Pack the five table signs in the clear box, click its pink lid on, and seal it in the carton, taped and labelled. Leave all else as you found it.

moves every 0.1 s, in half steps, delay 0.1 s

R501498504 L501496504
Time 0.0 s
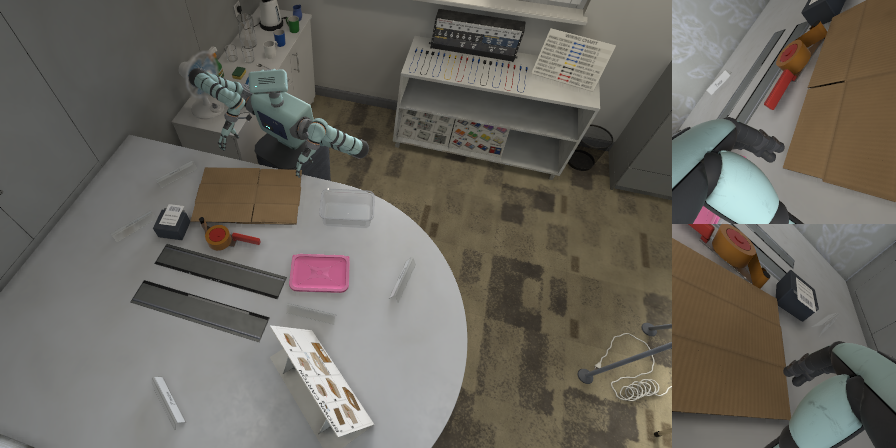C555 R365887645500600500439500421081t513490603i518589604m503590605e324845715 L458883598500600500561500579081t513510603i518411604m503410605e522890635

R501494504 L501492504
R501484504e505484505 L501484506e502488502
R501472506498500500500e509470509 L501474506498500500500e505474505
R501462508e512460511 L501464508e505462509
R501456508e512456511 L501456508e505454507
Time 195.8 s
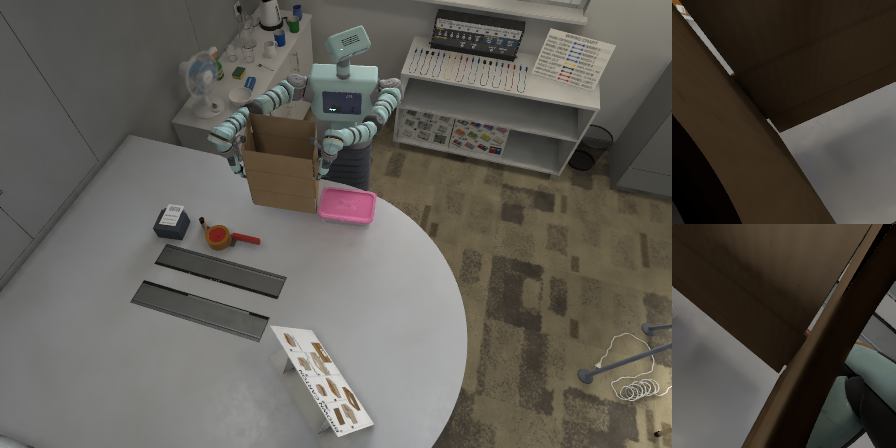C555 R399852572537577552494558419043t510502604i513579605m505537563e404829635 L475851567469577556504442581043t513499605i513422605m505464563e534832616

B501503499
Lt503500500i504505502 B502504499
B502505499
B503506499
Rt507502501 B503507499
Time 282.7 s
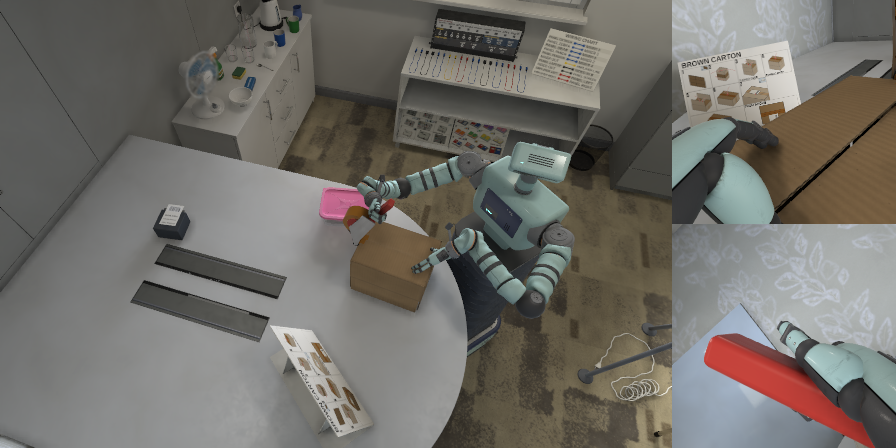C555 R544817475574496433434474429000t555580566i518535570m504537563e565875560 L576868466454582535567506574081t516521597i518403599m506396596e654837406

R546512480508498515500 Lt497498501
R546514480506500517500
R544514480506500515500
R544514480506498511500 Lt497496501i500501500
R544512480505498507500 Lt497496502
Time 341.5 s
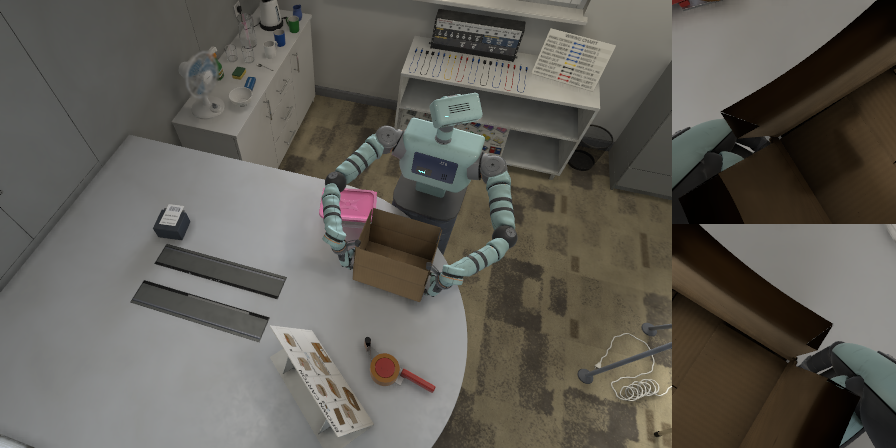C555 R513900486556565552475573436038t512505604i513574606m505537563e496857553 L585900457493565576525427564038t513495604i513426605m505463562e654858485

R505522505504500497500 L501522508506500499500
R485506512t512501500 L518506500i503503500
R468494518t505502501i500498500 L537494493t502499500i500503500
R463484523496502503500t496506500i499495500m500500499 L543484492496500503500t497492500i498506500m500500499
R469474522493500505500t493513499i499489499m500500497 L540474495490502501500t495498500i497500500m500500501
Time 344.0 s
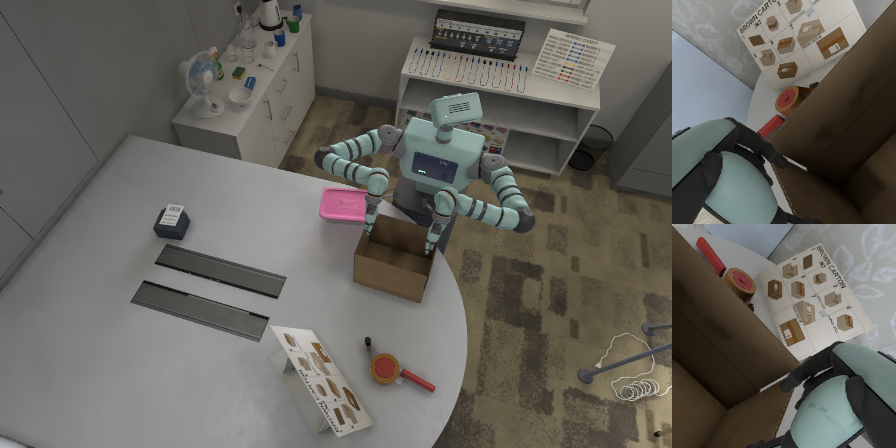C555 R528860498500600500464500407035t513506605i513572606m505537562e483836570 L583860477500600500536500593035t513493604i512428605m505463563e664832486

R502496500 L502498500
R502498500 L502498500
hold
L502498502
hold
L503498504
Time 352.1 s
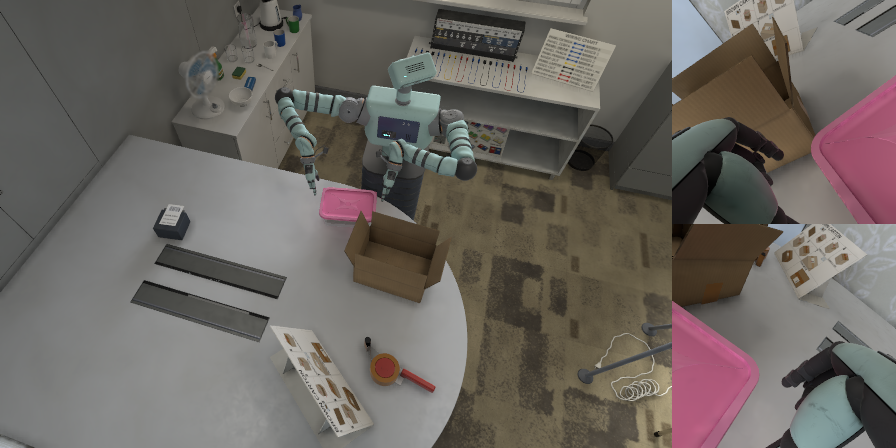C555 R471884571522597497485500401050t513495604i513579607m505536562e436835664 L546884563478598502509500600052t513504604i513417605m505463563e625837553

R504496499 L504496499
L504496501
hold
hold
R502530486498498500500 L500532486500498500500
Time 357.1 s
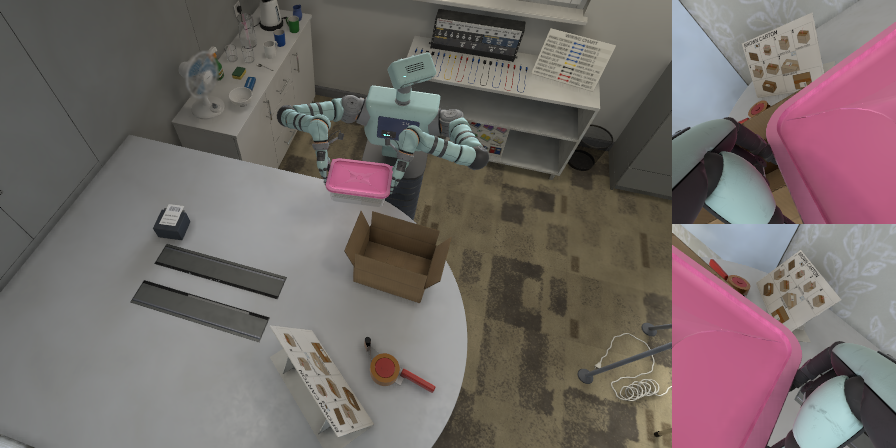C555 R489842546522597495478500403040t506504605i510577606m505538553e443831624 L552842533478597505516499599047t506500605i509419606m505463556e636826556

R557496442498504500500t506495500i503503500m500499503 L537496434498506500500t506500501i503502501e515540494
R555496444498504500500t506494500i503503500m500500504 L536496437498508500500t506501501i503500501m500500502
R555494444498504500500i503504500 L536496435498508500500t506502500
R557494442498504500500t507494500m500500503 L535496433498508500500
R556496440498504500500m500500502 L537496430500508500500t506496501i503506501
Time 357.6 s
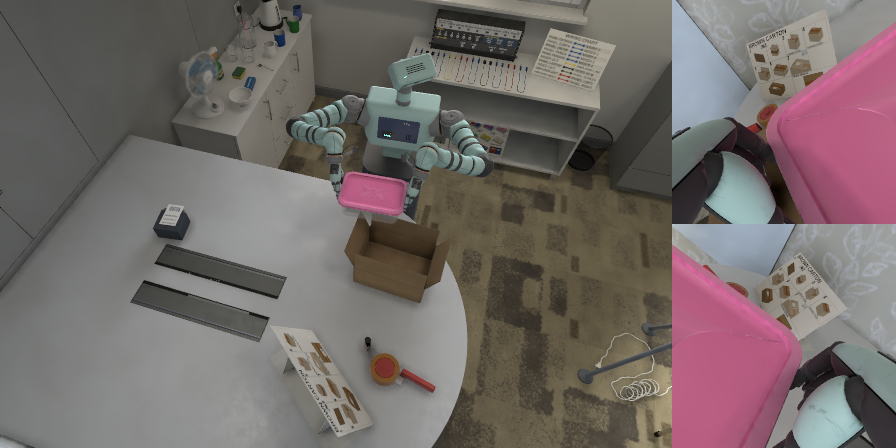C555 R502842529521598494472501404044t506501605i509580606m505537558e455830607 L564842513477597505522500598047t506501604i509418605m505463559e641835555

R558496438498504500500t507497500i503501500m500500502 L537496430500506500500t506497501m500500498
R556494440498504500500t506501501i503498501m500500501 L535496433498506500500t506499501i503503501
R555494442498504500500t506502501i503497501m500500498 L536496435498508500500t506501501i503500501
R555494442498504500500t506500501i503499500 L536494435498508498500i503500500m500500501
R555494442496504501500m500500497 L534494435496508499500t506502500i503500500
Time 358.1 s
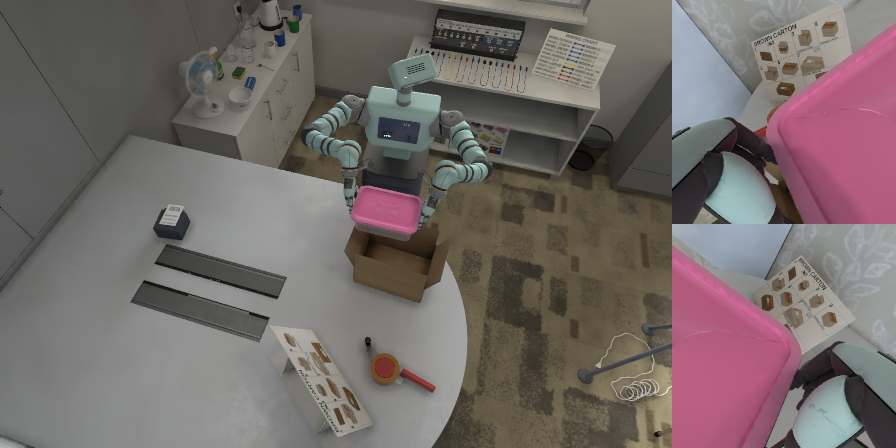C555 R515842511521598494467501406043t506502605i510578606m505537558e473828593 L576842492478597508527498596047t507501605i509419606m505463557e639837554

R553498442496504501500t506501500i503499500 L532496435496506501500t506498501i503503501
R550506449498504500500t506499500i503500500 L528506442498506500500i503503501m500500499
R543516458t506497500i503502500 L524516452498506500500t506500500i503502501m500500499
R532534471496502501500t506496500i503503500m500500501 L514534470t506501500i503501500
R522552485t506496500i503504500m500500502 L504550485t506502500i503500500m500500501
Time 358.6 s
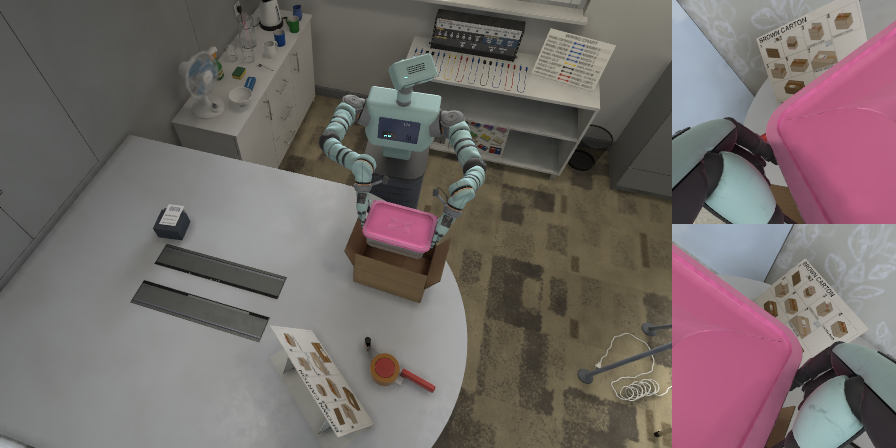C555 R525847497520598492463500407042t506502605i510577606m505537556e489829585 L585848475478597508531499595045t507500605i509420605m505463557e633837553

R512566496t506495500 L495564497m500500502
R506576503m500500502 L491574505t506503500i503499500
R505580505i503503500m500500502 L489578510498502500500m500500502
R507580505m500500502 L491580509i503498500
R507580505 L491580507
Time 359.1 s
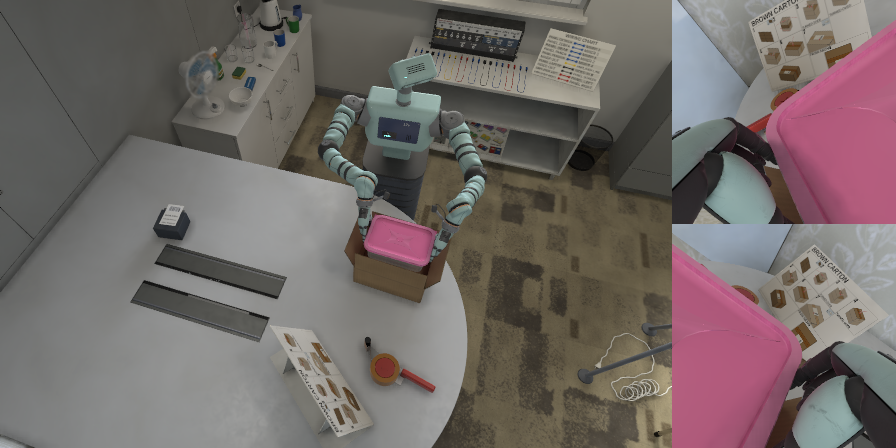C555 R526870496520598491463499407045t506500605i510579606m505537560e486842585 L586870474478597507531500595046t507500605i509420605m505463560e638851554

R506578503m500500501 L491578507t506503500m500500501
R506574503t506496500m500500501 L491574509
R507568505 L491566509m500500501
R507558505 L491556509
R507548505t506498500 L491546509
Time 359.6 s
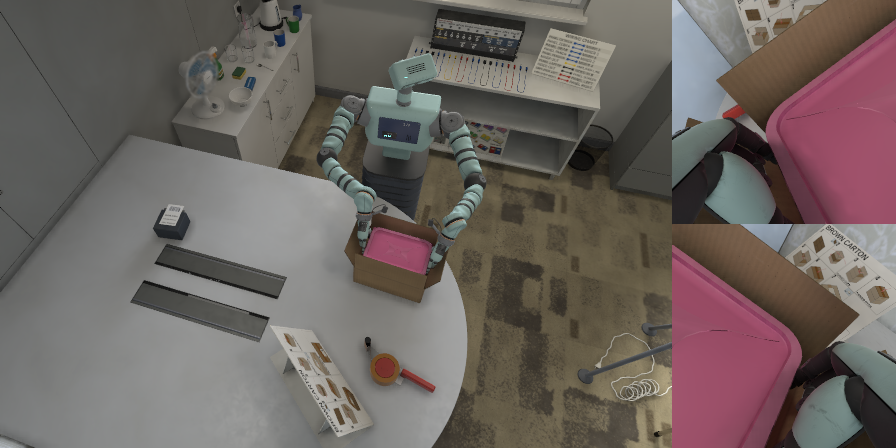C555 R526890496520598492463500407046t506500605i510579606m505537561e484853585 L586891474478597508531500595046t507500605i509420605m505463561e640862556

R507538505i503501500 L489536508
R507530505t506499500m500500499 L491530507
R506526503t506498500 L491526507
R506522503t506497500i503502500 L491522507500502500500
R505510503500498502500 L495514507499504496500
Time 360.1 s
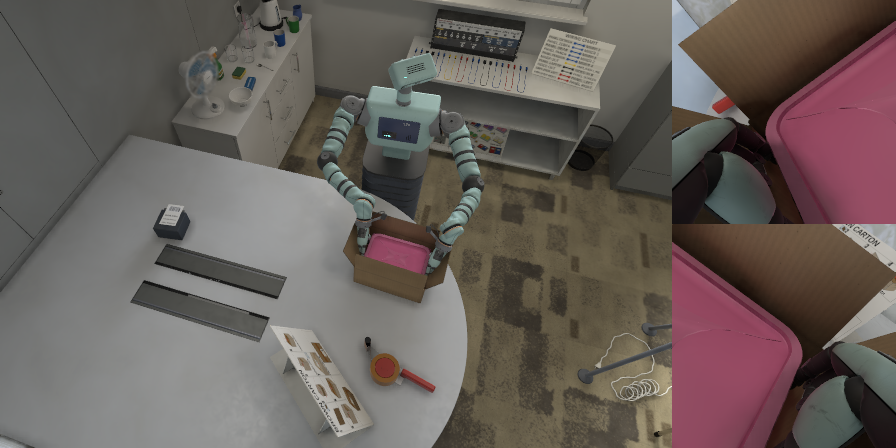C555 R525900497520598492463499407044t506501605i510579606m505537560e485859586 L586900474479597507532500595046t507500605i509420605m505463561e640867557

R505500503503496506500t506496500i503503500 L497504505497504492500
R504500501503496508500m500500501 L498502502497504492500
R502498502503496508500 L500502502499504494500
R502498502503498508500 L500500502499502494500
R500496502503498506500 L500500502499502492500
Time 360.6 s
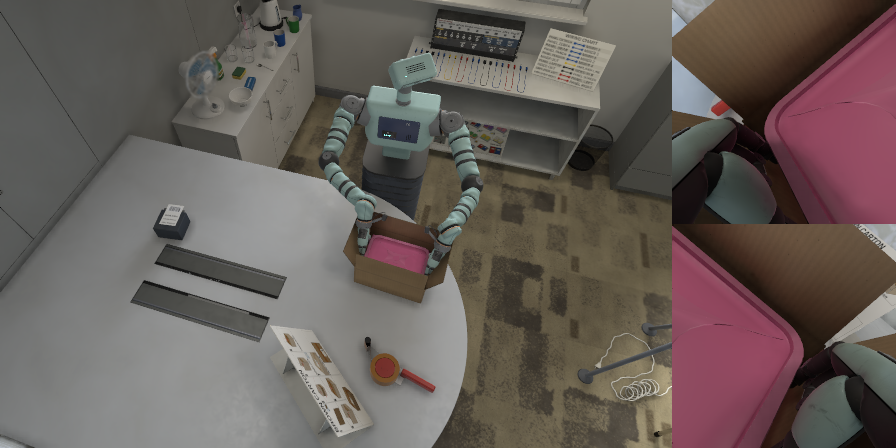C555 R525901497513599494465499406048t509498605i510581606m505537561e487858585 L586900474486599505534500594048t509502605i509419605m505464561e639866556

R500494502503498506500 L500498502499500494500
R500494502503500506500 L502496502499500496500i503499501
R500492502 L502494502499500496500
R499490504500500502500 L503492504499500496500
R497486506500500502500 L503486504
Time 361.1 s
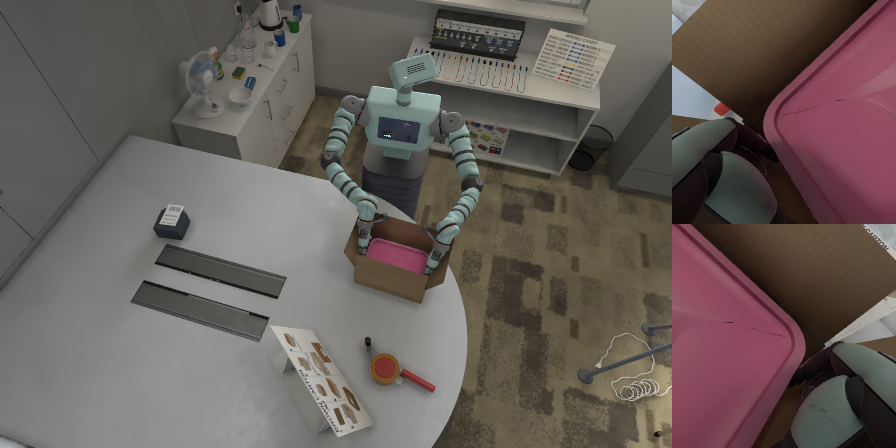C555 R525900497509600497466500406049t510497605i511581606m505537561e488857584 L587900474491600504534500594050t511503604i510417605m505464561e638866556

R497472506501500504500t502505501i502497501 L503474504498500498500
R497438506503500506500t502516501i502487502m500500499 L503438506497500494500
R499408508503500508500t502527499i502475500m500500497 L503406508497500490500t501501500i501499500m500500502
R499400508503500508500t500495499i500506498m500499500 L503400508497500492500t500501500
R497438506t500492499i500510498m500500503 L501438506m500500501
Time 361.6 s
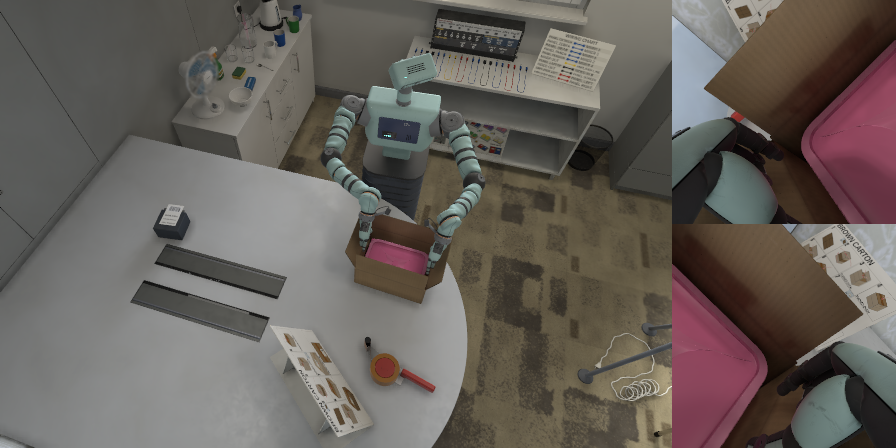C555 R524885498504600498466500406022t513515605i513564607m505537559e489850584 L588886474496600501534500594051t513504605i513417606m505463562e639860555

Rt499495499i499506498
Rt500507499i500492499 L498496502
Rt500510500i500490500
Rt500511500i500488500 L498496502
Rt500506499i500493499m500500499
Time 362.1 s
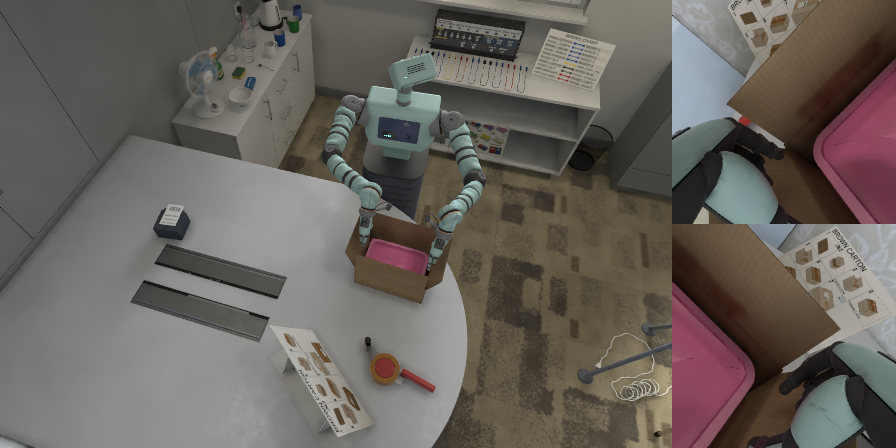C555 R524881498503600499466500406024t513515605i513566606m505537563e490846583 L588881474497600501534500594052t512504605i513417606m505463562e638856554

Rt500498500i500499500m500500499
Rt500501500i500496500m500499500
Rt500505499i500494499m500499500
R499492504t501519496i502482496m500500498 L499492504
R497462506500500502500t500502500i500499500m500501500 L501462506500500498500
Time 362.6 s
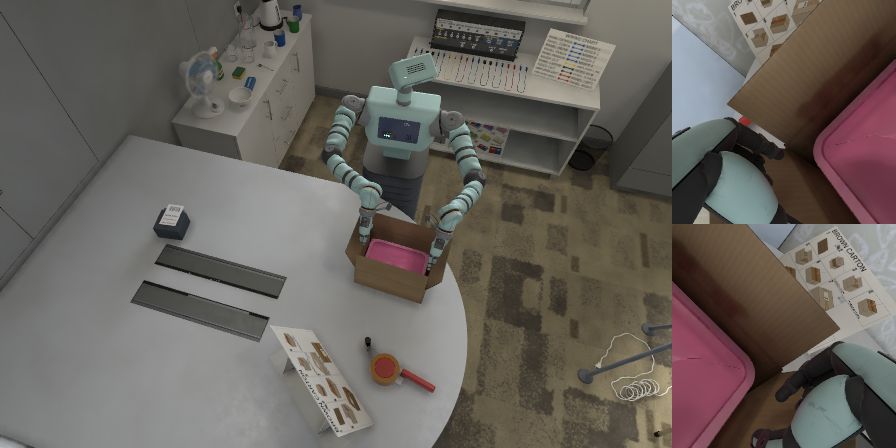C555 R524881498503600499466500406015t513520604i513558605m505536562e490846583 L588881474497600501534500594052t512504605i513417606m505463562e638856554

R495430509t501506499i501494499m500501500 L501430508497500496500
R495418511500500502500t500493502i499507502m500500502 L501418510497500496500
R496422513501502504500m500500501 L501420510497500496500
R497452510i499506501 L501450508499500496500
L501482504
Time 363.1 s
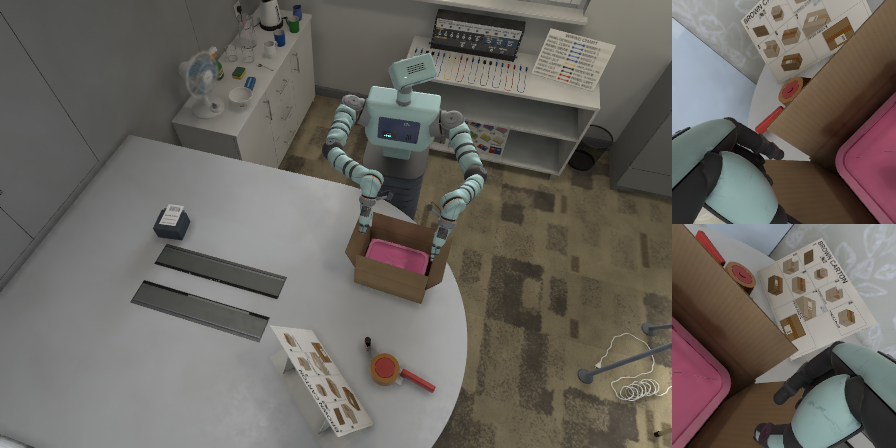C555 R523863500500600500465500406014t513521604i513558605m505537562e491837583 L589863475500600500534500594052t512504605i513417606m505463562e636846553

R500496502 L498496502
hold
hold
hold
R497496508 L497494508
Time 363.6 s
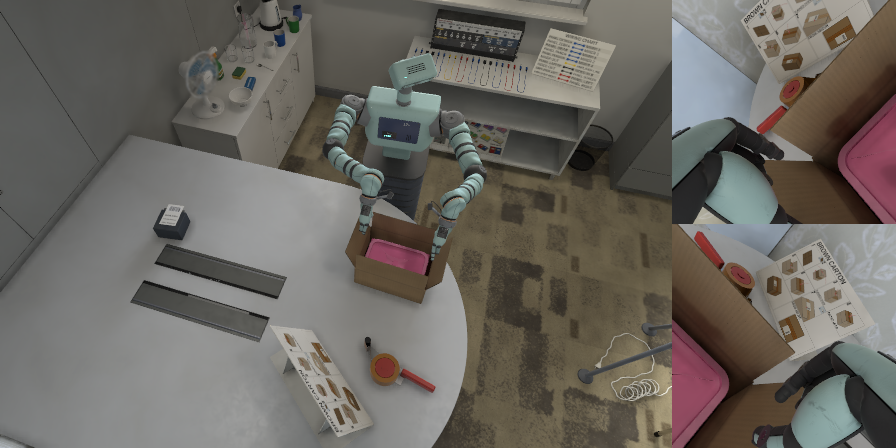C555 R523863499500600500465500406015t513520605i513559605m505537562e491837583 L589863475500600500534500594052t512504605i513417606m505463562e636846553

R495496509 L495494509
L497496506
hold
hold
hold
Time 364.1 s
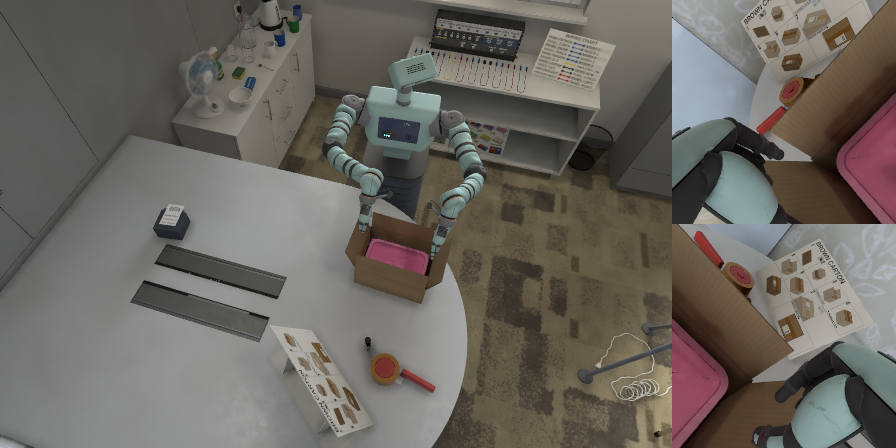C555 R523863500500600500465500406015t513520605i513559605m505537562e491837583 L588863476500600500534500594052t512504605i513417606m505463562e636846553

Lt500502500i500498499m500500502
Lt500509497i501490495m499496512
L499496506t500518493i503483492m498472532
Lt499521488i504478487m498445530
Lt499518487m499434514
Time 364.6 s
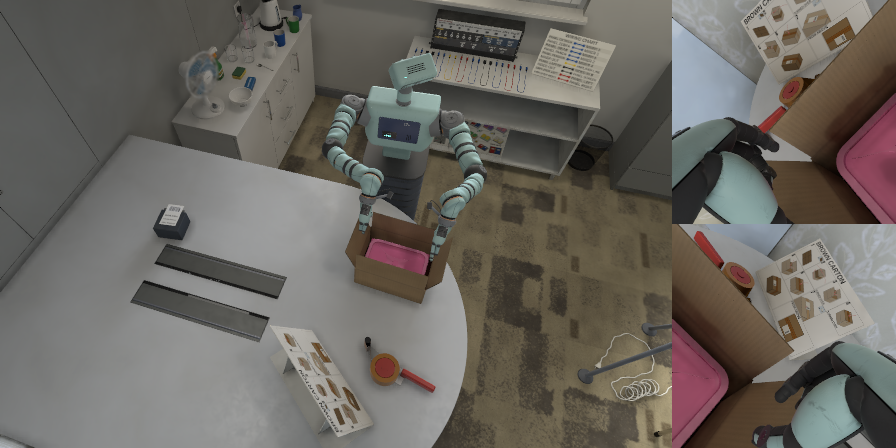C555 R523863500500600500465500406015t513520605i513559605m505537562e491837583 L588863476500600500534500594081t512521599i516400598m504439594e637846553

Lt499510492i502489492m500455499
Lt501505496i501495496m501479495
Lt501502498m500491496
Lt501501498m500495497
R499496506
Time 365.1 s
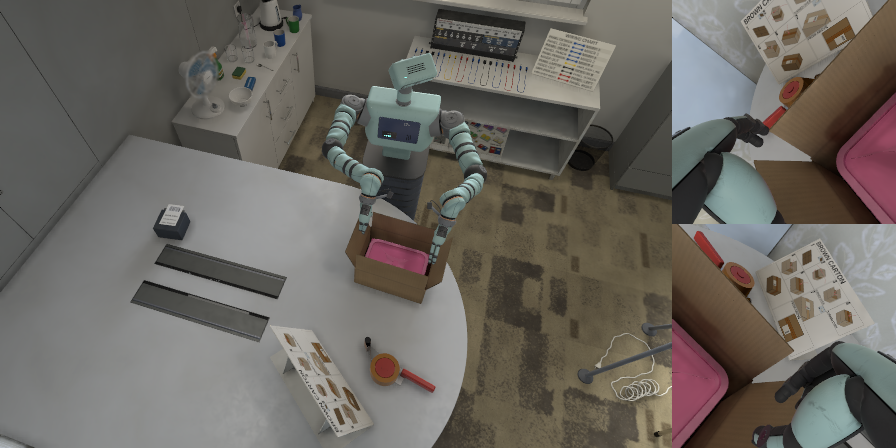C555 R523863500500600500465500406015t513520605i513559605m505537562e491837583 L588863476500600500534500594081t513531590i518390590m503391592e637846553

L499496506 B501501500
R497498508500498500500 L497496508 B502502499
R497498508 L499498508 B502503499
R497498508 L499498510 B503504499
R498498512 L498496514 B504504498
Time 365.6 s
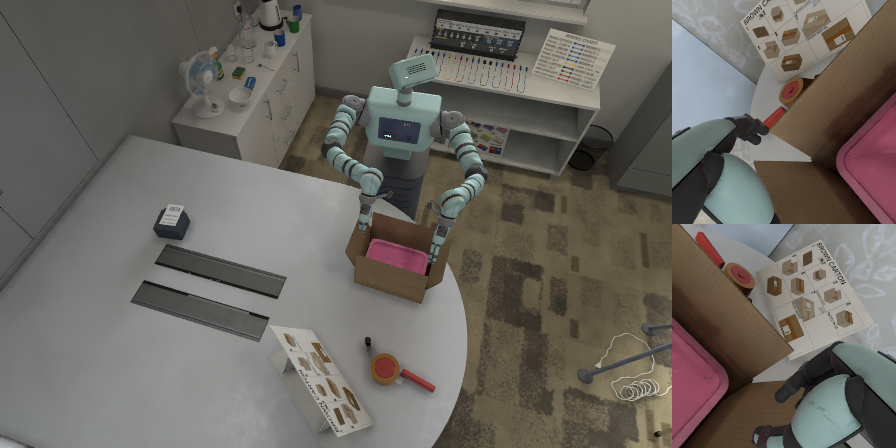C555 R523863500500600500466500406015t513520605i513559605m505537562e490837583 L588863476500600500535500594081t513531589i518390590m503390591e638846553

R498498512 L498498514 B504505498
R494498515 L494498517500498500500 B505506498
R494496517500498500500 L494496519 B506507497
R494496517 L495496521 B506507497
R494498517 L497496521 B507508497
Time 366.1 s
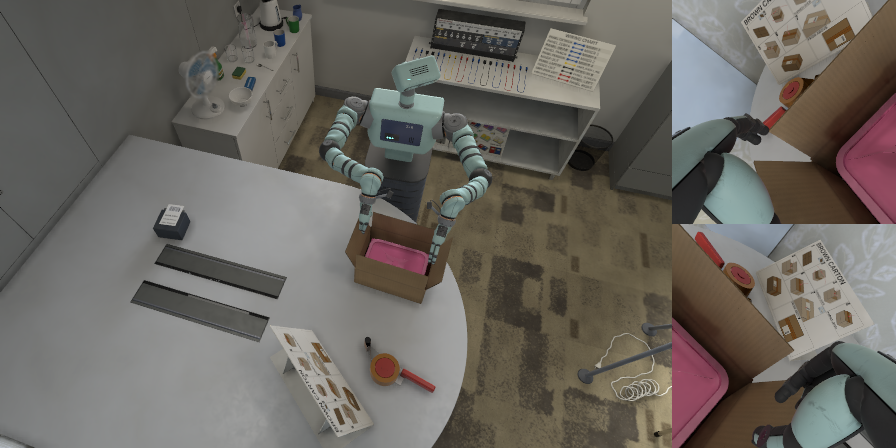C555 R523863500500600499466499406015t513520605i513559605m505537562e488837581 L588863476500600500535500594081t513531589i518390590m503390591e642848548

R493496521 L495496523500498500500 B508509497
R493496521502498500500 L493498523 B508509496
R493498521 L495498525 B508510496
R491498523500498500500 L494496527500498500500 B509511496
R491496523500498500500 L494496529 B510511496
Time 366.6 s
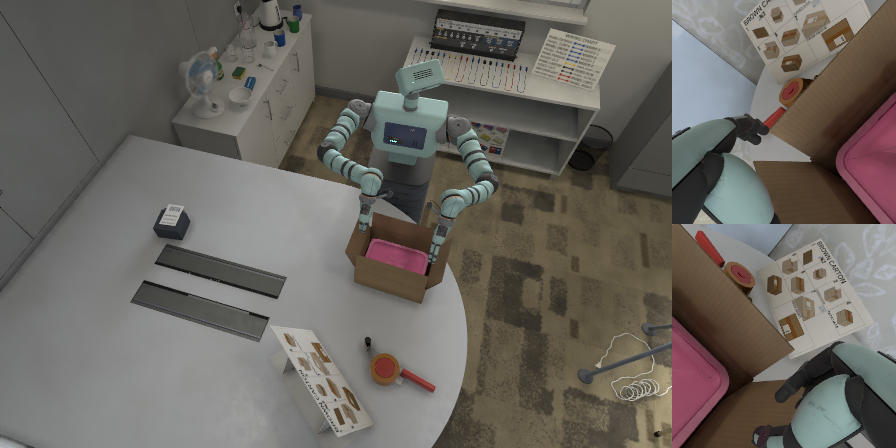C555 R523863500500600500465500406015t513520605i513559605m505537562e485838579 L588863476500600499534500594081t513531589i518390590m503390591e648849542

R491496523 L494496529 B510511496
R491498523500498500500 L494498527502498502500 B510511495
R491498525 L492498529 B510512495
R489498526502498500500 L492496531500498500500 B510512495
R492496527 L494496531 B511512495
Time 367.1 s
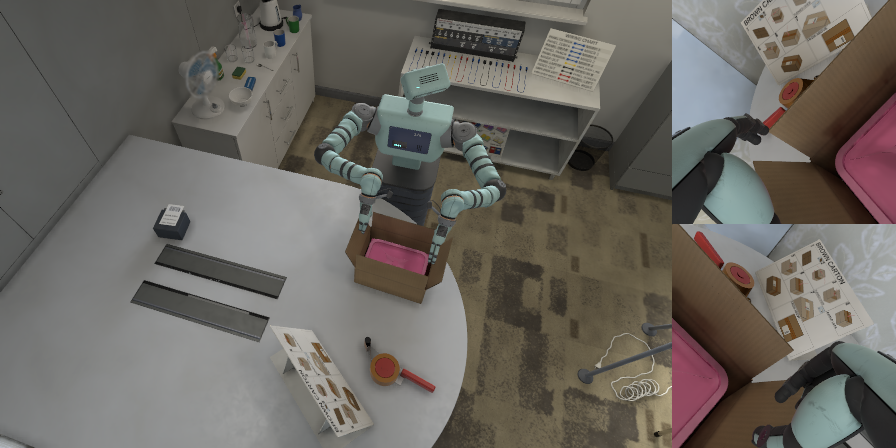C555 R523863500500600499465499406015t513520605i513559605m505537562e483838578 L588863476500600500535500594081t513531589i518390590m503390591e653849536

R492496527500498500500 L492496531500498500500 B511513495
R489498526500498500500 L492498529 B511513495
R491496525 L494498529502498500500 B511512495
R489496526500498500500 L492496531 B511512495
R490498528 L490496532500498500500 B511513496
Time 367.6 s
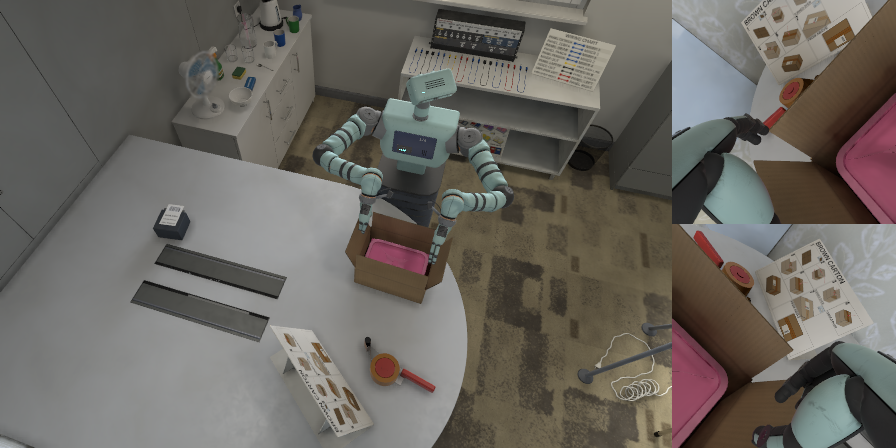C555 R523863500500600500465499406015t513520605i513559605m505537562e481838576 L588863476500600500535500594081t513531589i518390590m503390591e658848527

R490498528502498500500 L492496531 B511512496
R493496525502496500500 L494496531500498500500 B510512495
R493496525 L494496529 B510512495
R491496525 L494496529502498500500 B510511495
R491498523500498500500 L494496527 B510511496
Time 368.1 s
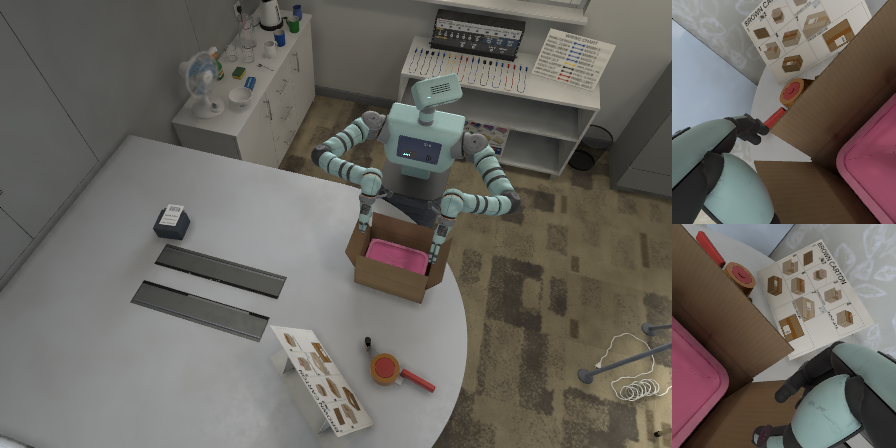C555 R523863500500600500466500406015t513520605i513559605m505537562e480838575 L588863476500600499535501594081t513531589i518390590m503390591e663847518

R491498521 L492496527500498500500 B509511496
R493498521 L493498525 B508510496
R493496521500498500500 L495498525500498500500 B508509496
R495496521 L495496525 B508509497
R493496519 L493496523 B507509497
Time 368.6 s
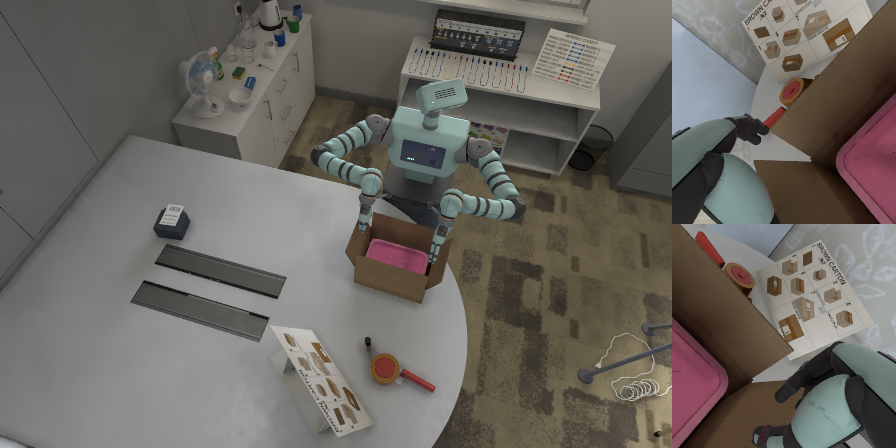C555 R523863500500600499466499406015t513520605i513559605m505537562e479837574 L588863476500600499534501594081t513531589i518390590m503390591e666845510

R494498517 L494496519 B507508497
R496498517500498500500 L496496519500498500500 B506507497
R496496515 L496498517 B505506497
R496496513 L496496517 B505505498
R496496513 L498496514 B505505498
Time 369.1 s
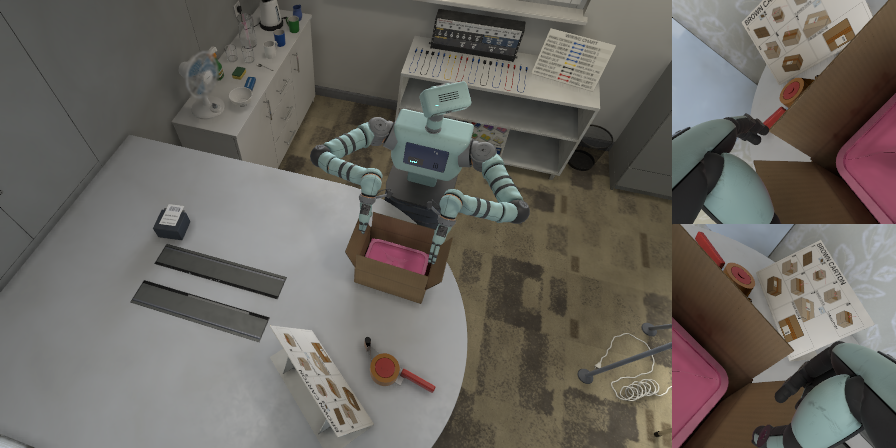C555 R523863500500600499466499406015t513520605i513559605m505537562e479837574 L588863476500600499534501594081t513531589i518390590m503390591e667843504

R497498510 L497498510 B504504498
R499498508 L499498508 B502503499
L499496508 B502502500
R499496508 L501494508500498500500 B501502500
L499496506
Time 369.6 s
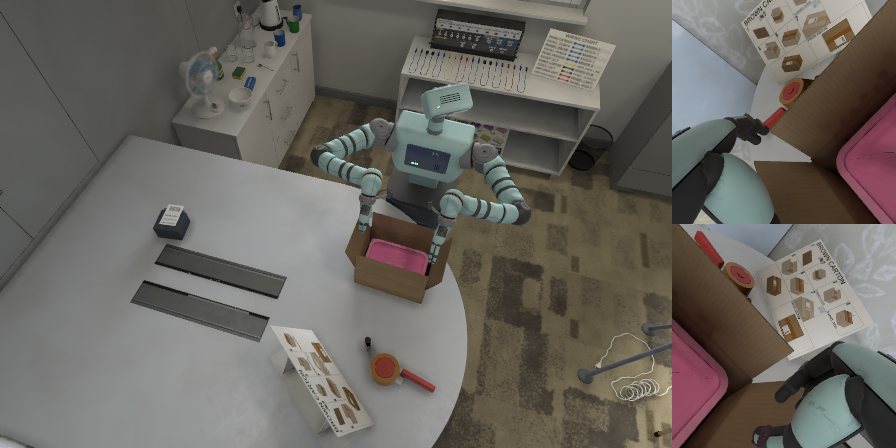C555 R523863500500600500465499406015t513520605i513559605m505537562e479837574 L588863476500600500535500594081t513531589i518390590m503390591e667842502

L501496504500500500500
R502496502500498500500
L500498502
R500498502
hold
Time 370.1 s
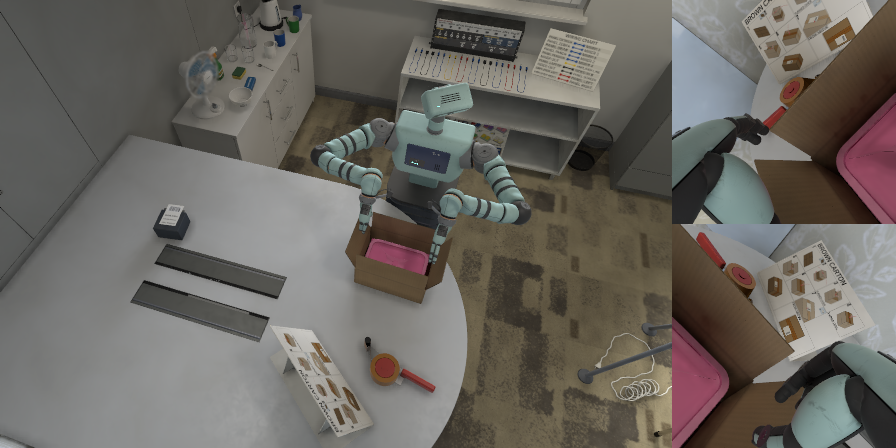C555 R523863500500600500466500406015t513520605i513559605m505537562e479837574 L588863476500600500534500594081t513531589i518390590m503390591e668842502

hold
hold
Le504492501
Le505472503
Le511458507
Le511452509
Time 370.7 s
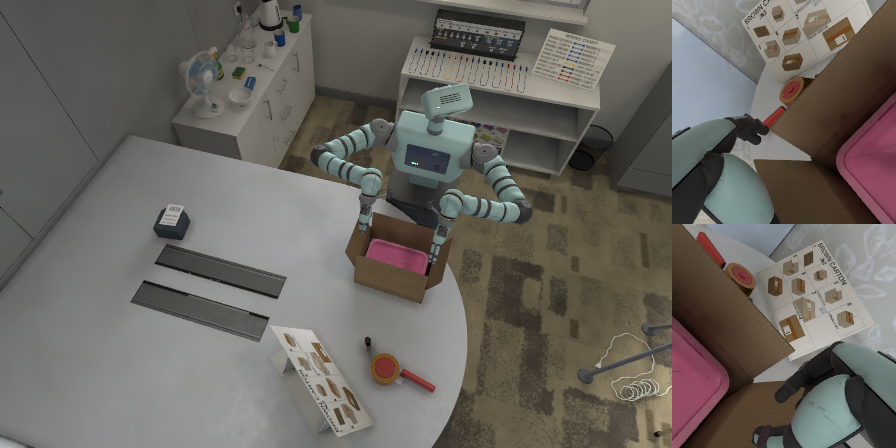C555 R523863500500600500466500406015t513520605i513559605m505537562e479837574 L588863476500600500534500594081t513531589i518390590m503390591e668839503

Le507466507
hold
hold
hold
R489496506497500492500t500505500i500497500 L510496497501514506500t500496503i500505503m500504503
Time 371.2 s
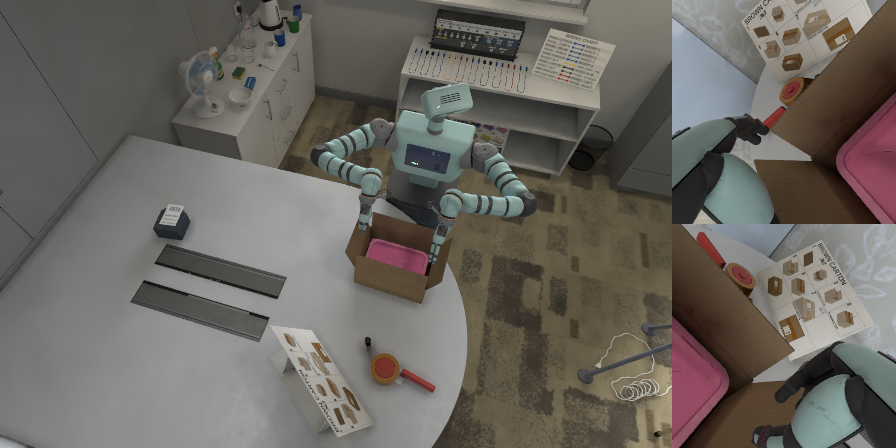C555 R523863500500600500466500406015t513520605i513559605m505537562e479837574 L588863476500600500534500594081t513531589i518390590m503390591e670832504

R477498509494500485500t500506500i500496500 L517496490502528512500t500495504i500506504m500505504
R473498510493500481500t500506500i500496500 L519496489502534514500t500496504i500505504
R473498510493500481500t500505500i500496500 L521494489502534514500i500503503m500504504
R473498510494502483500i500496500 L520494487502532514500t500498502i500503503m500504504
R471498510494502483500i500496500 L518496487502534514500i500504503m500504503
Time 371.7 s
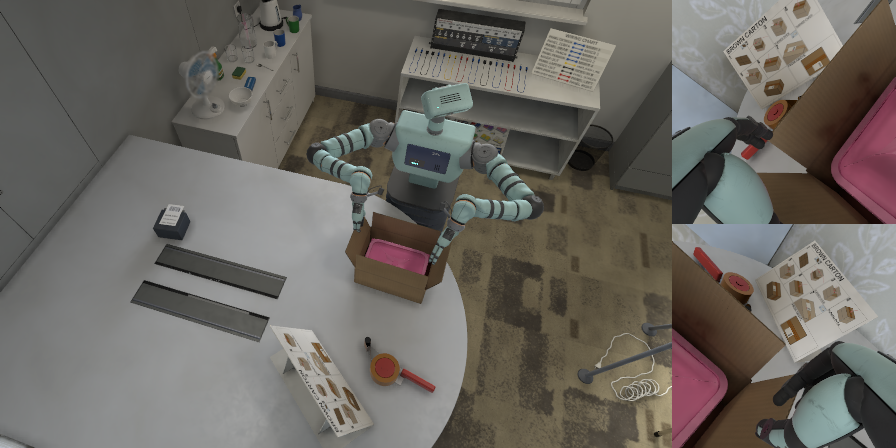C555 R517863501515599494466500406006t513527605i513554605m505537562e473842583 L592862473490599503558504581081t513526594i518396595m503396596e682841507

R471498510494500483500t500506498i500495498 L518496487502534514500t500497502
R473498510494500483500t500501500i500498500 L518496487502532514500t500497502
R473498510493500481500t500504499i501497499 L518496487502532514500t500499500i500502501m500502501
R471500510493500481500t500508498i501492498m500500497 L516498488500534514500t500495502i500505502m500503501
R475502507494500483500t500498501i500500501m500500501 L515500488500534514500t500500501i501500500m500501500
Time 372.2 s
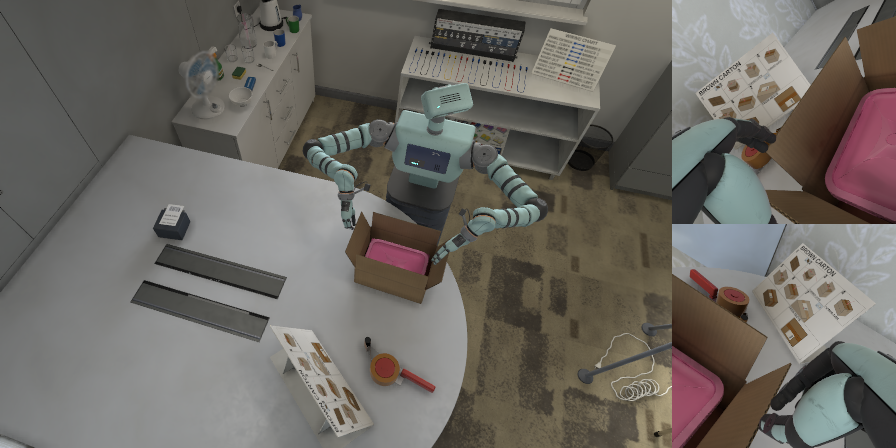C555 R510863503530595489465500406000t513531604i513550605m505537562e470846592 L597861469479597509578511562081t513523596i517400597m503399598e686847509

R479504507494500485500m500500501 L511500490502534514500t501497502i500502501m500501500
R482508504494500487500 L505504493502532514500t500501500i500497499m500498500
R486514500496502488500t500497500 L501510494500532514500
R492518497497502490500i500501500 L495516497500532514500
R497522496497500494500 L490518499500532516500
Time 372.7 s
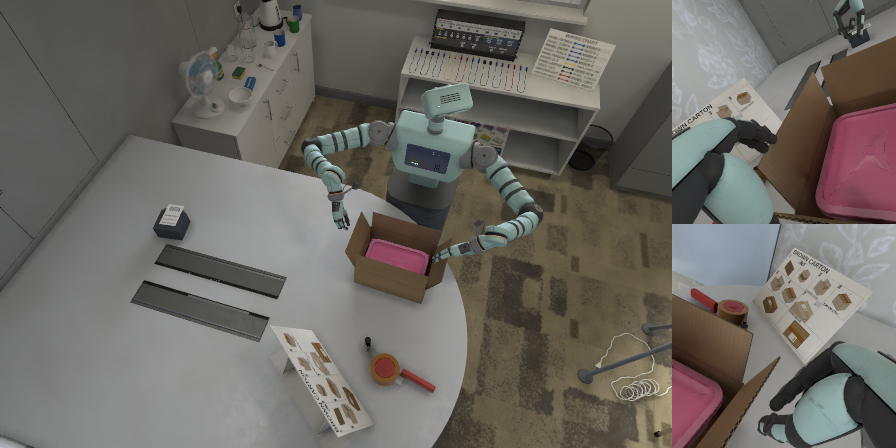C555 R504865504543589484465500406001t513529605i513549606m505537563e468851599 L598863466470594518591523534081t513521597i518400598m503399599e684856508

R501526496497500494500 L486520500498532516500
R505530493 L482524500498532514500
R505530493497500496500 L480524503500532514500
R505528493497500496500 L480522503500532516500
R509520493499500496500 L478516505498526514500
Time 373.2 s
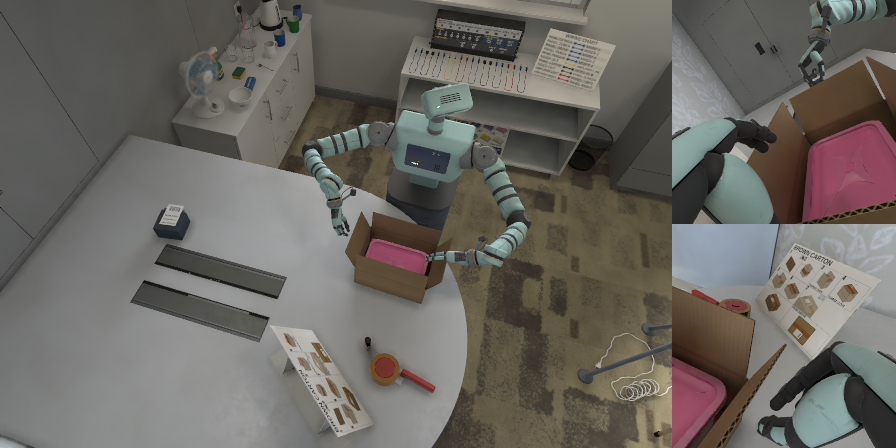C555 R505873501548586482465500406002t513528604i513550606m505537563e468857599 L594869466464589528593537504081t513522597i518400597m503399599e674864506

R517510492 L475506507499520508500
R527498490 L471494512501512504500
R535486489 L468486516
R541482488 L466484517498500498500
R541484488 L464486517
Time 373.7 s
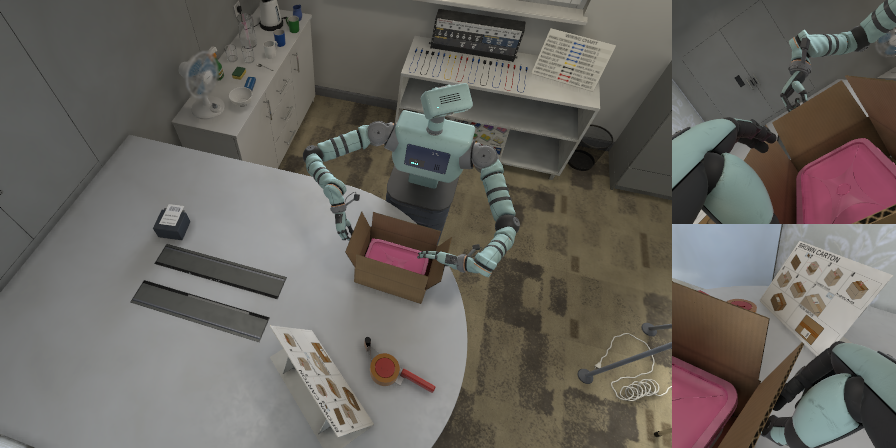C555 R511875498549585482465500406002t513528604i513550606m505537563e470859593 L585870468462586534589544489081t513522597i518400597m503399599e663865504

R539488489 L462488517500500498500
R537490489500500502500 L462492517499500496500
R537496489t500501500 L466498517497502492500
R537498491501500504500 L466502519497502490500
R535504491501500506500e516510470 L466508519497502490500
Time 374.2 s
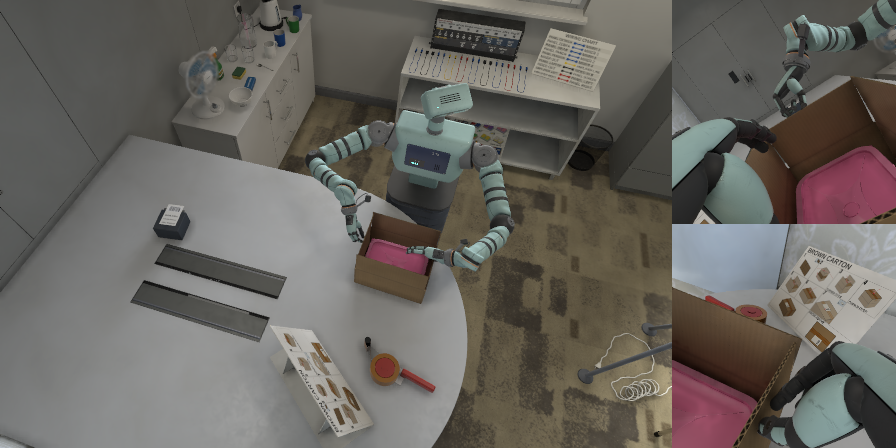C555 R520874494549586482465500406002t513528604i513550605m505537563e472858587 L575869472466588533591540487081t513522597i518400597m503399599e658863503

R535508489501500504500 L466514519496504488500
R535514491501500504500i499500500 L466518517496504486500
R535520491501500506500 L464522517496502486500
R531526492503500506500t500499500 L466528519496502486500t501500500
R527534492503500508500 L468532516496504486500
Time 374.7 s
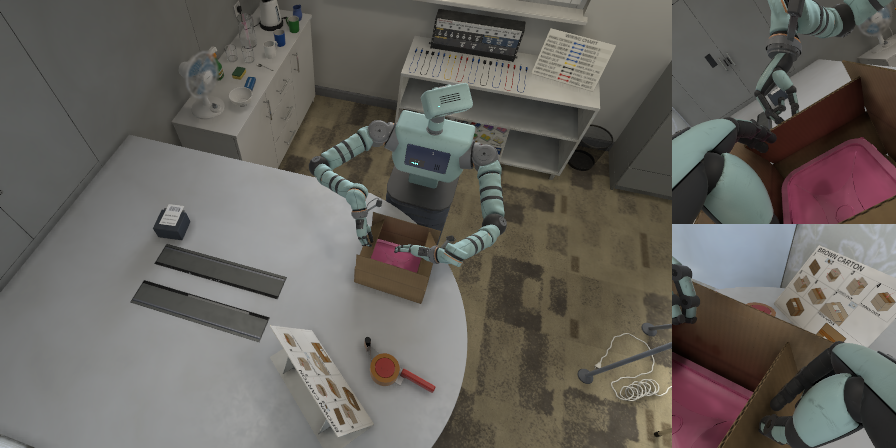C555 R530878491544588483465500406001t512529604i513550605m505537563e477861578 L565875477480593531595526483081t512522597i518400597m503399599e647861502

R520544495503500508500 L470536516496504486500
R512552498503500508500 L472542516496504484500
R502552500503500508500i499501500 L476548515494504485500
R496548503503500508500i499502500 L480552513494504485500
R495536505503500506500 L485550510496502486500
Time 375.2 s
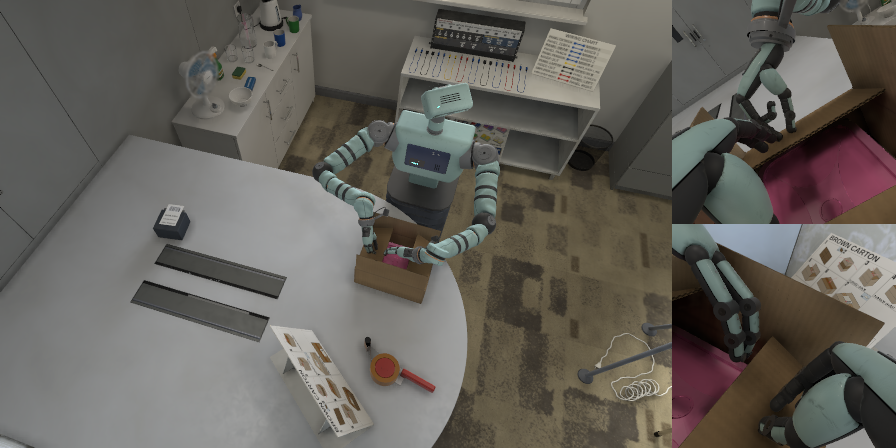C555 R533890490537592486465500406001t514529604i513549605m505537563e480866576 L557886480496596527597510478081t513522597i518400597m503399599e637861503

R495526505503500504500 L491546507496502488500
R496514503 L495542507497502490500
Rt498499501 L499534504497502494500
L500520502
Rt499500500
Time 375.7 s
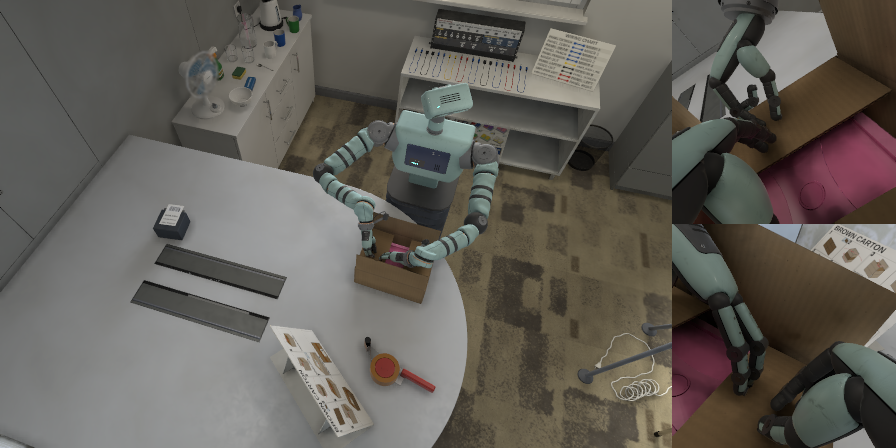C555 R532895490535593487465500406003t513528605i513551605m505537563e480868576 L555897481507597525597500475081t513522597i518400597m504398599e632863505

Ri500499500 Lm499501500
L503500504t500499500
hold
Lt500499500
hold
R502498500
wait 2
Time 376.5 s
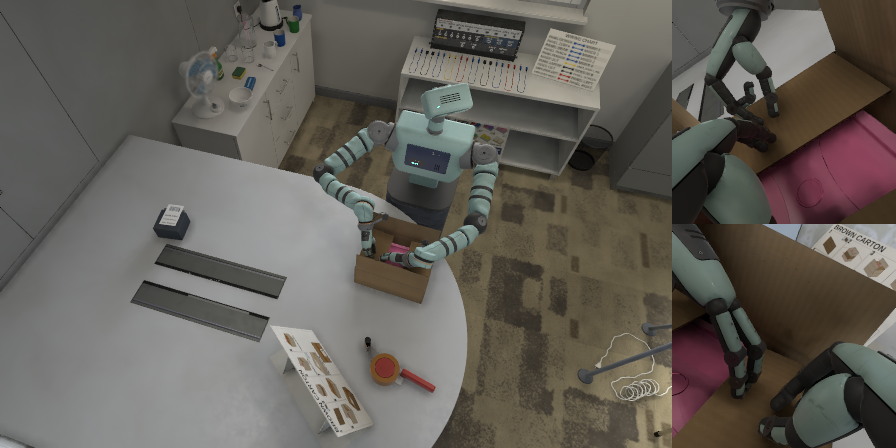C555 R532895490535593487465500406002t512528605i513550605m505537563e480868576 L555898481506597524597500475081t513522596i518400597m503399598e632863505

hold
R509456519
R515414538
R518402546 Lt501499501
R520406546500498502500
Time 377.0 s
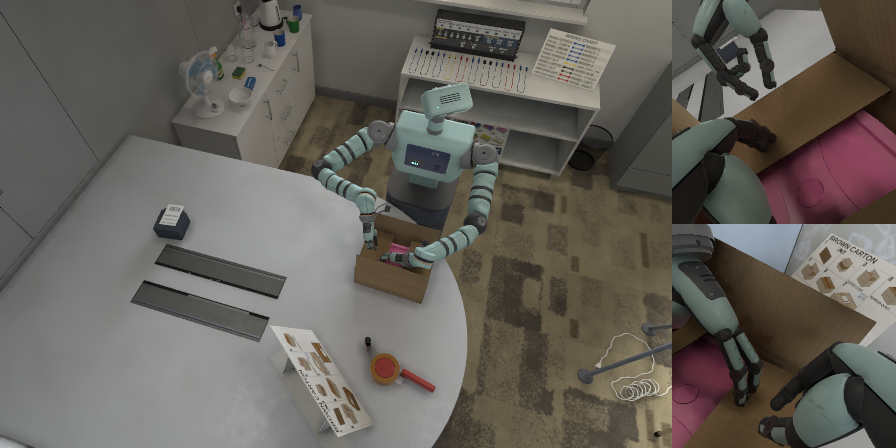C555 R534884495535593486465500406002t512528605i513550605m505537563e479862577 L555898481506597525597500475081t513522596i518400597m504399598e632863505

R529416547499496504500 Lt500499501
R539428549499494506500
R552446554497490508500
R562462556495486511500 Lt500498501m500501501
R575478558496482515500
